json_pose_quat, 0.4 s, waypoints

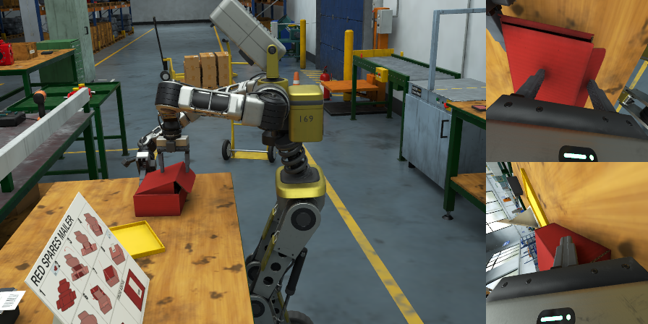R 537 -63 849, -6 86 -50, 4 -50 -87, 0. L 403 -40 918, 0 0 -100, -100 1 0, 82. Base. Camera 35 1721 1514, 6 -95 -31, -100 -5 -3
{"right": {"position": [0.537, -0.063, 0.849], "rotation": [0.500, -0.865, -0.031, 0.018], "gripper": 0.000}, "left": {"position": [0.403, -0.040, 0.918], "rotation": [0.001, -0.702, 0.712, 0.000], "gripper": 0.082}, "base": [0.000, 0.000, 0.000]}

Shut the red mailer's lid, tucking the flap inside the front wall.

{"right": {"position": [0.535, -0.063, 0.849], "rotation": [0.501, -0.865, -0.031, 0.018]}, "left": {"position": [0.412, -0.040, 0.935], "rotation": [-0.001, -0.701, 0.713, -0.002]}}
